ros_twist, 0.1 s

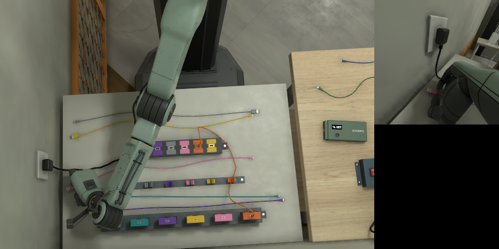R 541 -419 866, 11 -41 -90, -96 -26 0, 10, tips 23 36 129, 23 77 130, 7 52 89, -13 48 80. Base. Camera 617 -52 2269, -20 1 -98, 5 100 0

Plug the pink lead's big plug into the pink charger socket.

twist: {linear: {x: -0.031, y: -0.039, z: -0.023}, angular: {x: 0.09, y: 0.09, z: 0.17}}
gripper: {position: 0.010}
thumb: {thumb_x: 0.000, thumb_y: 0.000, thumb_z: 0.000}
index: {index_x: 0.000, index_y: 0.000, index_z: 0.000}
middle: {middle_x: 0.000, middle_y: 0.000, middle_z: 0.000}
ring: {ring_x: 0.000, ring_y: 0.000, ring_z: 0.000}
cmd_vel: {linear: {x: 0.000, y: 0.000}, angular: {z: 0.00}}
